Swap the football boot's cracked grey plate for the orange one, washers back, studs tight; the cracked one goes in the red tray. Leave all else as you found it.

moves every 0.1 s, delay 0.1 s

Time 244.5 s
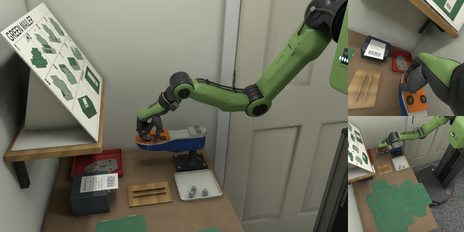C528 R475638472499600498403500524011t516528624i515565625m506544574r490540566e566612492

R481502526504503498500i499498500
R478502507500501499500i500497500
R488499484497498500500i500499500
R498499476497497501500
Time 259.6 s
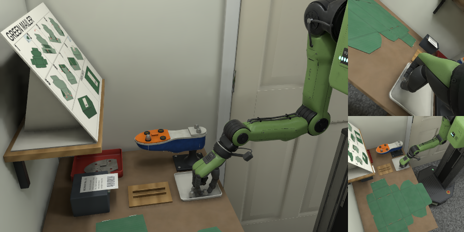C528 R520672444500600500405500468006t515531624i516562625m506544574r490540566e612623478

Rt500504499i500496499m500500499r500500499
Rt501509497i501492497m500500497r500500497
Rt501511497i501490497
R500498500m500500497r500500497
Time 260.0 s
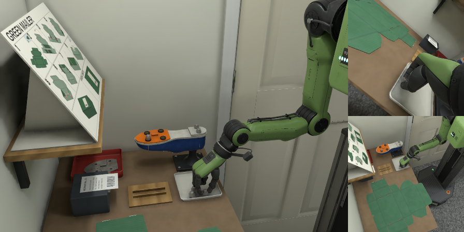C528 R520672444500600500405500468005t515532624i516560625m506544572r490540564e612623478

R500496500t501511497m500500497r500500497
R500493500m500500497
R500489500i502490497m500500497r500500497
R500484500
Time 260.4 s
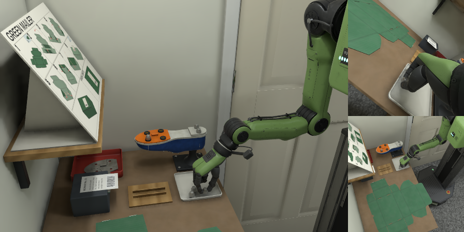C528 R520670444500600500405500468004t515533624i516560625m506544569r490540561e612623478

R499480500m500500497r500501497
R495469501500501500500
R489460504500503500500t502511497m500500497r500501498
R480457508500506499500
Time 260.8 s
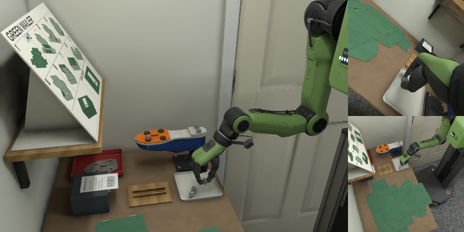C528 R519658444499600500405499469004t515533624i516560625m506544566r490541557e610623478

R472458510500508499500m500501498r500501499
R469460511500509500500
R468462513500510500500
R467466518500512500500
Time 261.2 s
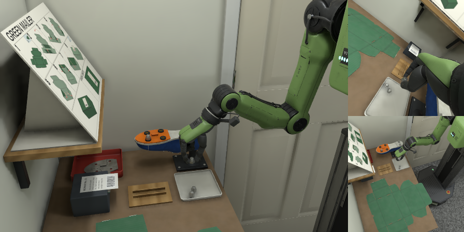C528 R507641449500600500402500481005t515533624i516560625m506545563r490542556e595623480

R466473524501514500500
R467483530501516500500
R468492534500517500500
R469497537500518500500
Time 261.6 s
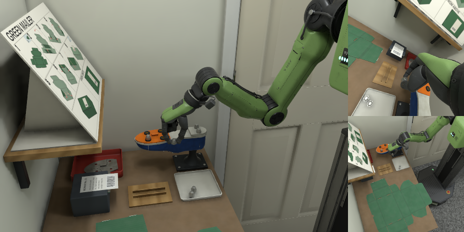C528 R493631459500600500400500503005t515533624i516560625m506545563r490542556e577618485

R469497538500518501500
R468497539500517501500
R468497539501516500500
R471498536501514500500
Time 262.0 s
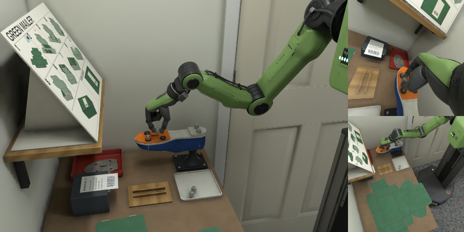C528 R479630475500600500404500529005t515533624i516560625m506545563r490542556e567612494

R476499530500511501500
R485503520500507501500
R493505511
R498503505
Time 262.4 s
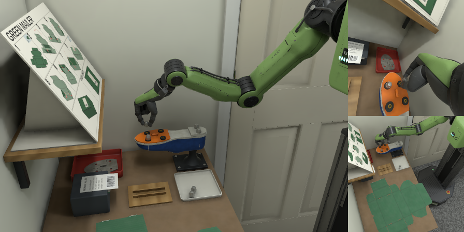C528 R470631486500600500409500542005t515533624i516560625m506545563r490542556e559607498

R500501502
R500500500500500500500
R500500500
Rt503511497m500500499r500501500
hold
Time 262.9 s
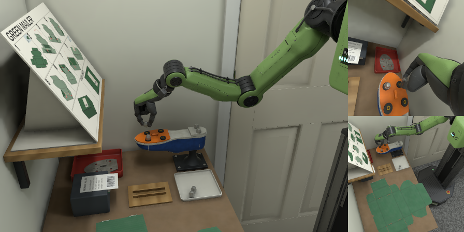C528 R470631486500600500409500542005t515533624i516560625m506545563r490542556e559606498

hold
R502505500501496503500
R503510501503493506500
R503511501502494504500
